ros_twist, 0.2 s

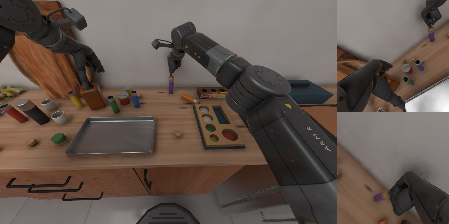R 727 -18 124, 0 0 -100, 98 21 0, 0, tips 22 44 81, 17 48 125, 6 43 74, -10 40 67, -22 38 60. L 527 273 214, 0 0 -100, -100 0 0, 96, tips 15 12 123, 21 -106 124, 4 -106 125, -13 -107 122, -28 -104 102. Base. Head 0 37. Camera 147 2 411, 71 0 -71, 0 -100 0

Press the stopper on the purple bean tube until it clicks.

right_twist: {linear: {x: 0.000, y: -0.001, z: -0.004}, angular: {x: 0.00, y: 0.00, z: 0.00}}
right_gripper: {position: 0.000}
right_thumb: {thumb_x: 0.000, thumb_y: 0.000, thumb_z: 0.000}
right_index: {index_x: 0.000, index_y: 0.000, index_z: 0.000}
right_middle: {middle_x: 0.000, middle_y: 0.000, middle_z: 0.000}
right_ring: {ring_x: 0.000, ring_y: 0.000, ring_z: 0.000}
right_little: {little_x: 0.000, little_y: 0.000, little_z: 0.000}
left_twist: {linear: {x: -0.002, y: -0.001, z: 0.001}, angular: {x: 0.00, y: 0.00, z: 0.00}}
left_gripper: {position: 0.096}
left_thumb: {thumb_x: 0.000, thumb_y: 0.000, thumb_z: 0.000}
left_index: {index_x: 0.000, index_y: 0.000, index_z: 0.000}
left_middle: {middle_x: 0.000, middle_y: 0.000, middle_z: 0.000}
left_ring: {ring_x: 0.000, ring_y: 0.000, ring_z: 0.000}
left_little: {little_x: 0.000, little_y: 0.000, little_z: 0.000}
cmd_vel: {linear: {x: 0.000, y: 0.000}, angular: {z: 0.00}}
head: {pan: 0.00, tilt: 0.00}
